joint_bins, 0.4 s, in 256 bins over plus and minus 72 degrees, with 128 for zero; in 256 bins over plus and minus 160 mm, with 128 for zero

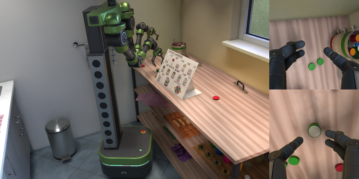R joints -74 39 66 -32 -80 -129, 318 386 860, 1 0 -100, -93 -36 0, 48, tips 0 -33 146, 12 32 146, -12 32 147. L joints 76 9 133 38 -90 127, 270 664 1011, 19 46 -87, 94 16 29, 41, tips 0 30 145, 12 -28 146, -12 -28 146. Torso joints 559. Base. Camera 452 -1870 1762, -15 88 -45, 99 12 -9

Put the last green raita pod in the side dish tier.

128 127 118 128 137 134 98 128 128 128 128 128 128 128 128 128 128 128 128 128 128 128 83 128 128 128 128 128 128 128 128 128 128 128 128 128
